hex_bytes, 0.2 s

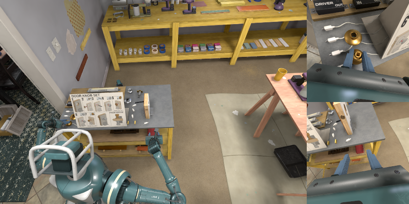R -59 1095 575, -4 64 77, 100 1 4, 50. L -817 1206 780, 35 74 58, 85 0 -52, 24. Base. Camera 1258, -5 78 62, 100 6 0

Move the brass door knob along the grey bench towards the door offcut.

8008008008008008008B387C80D74B800800800FFC800800800
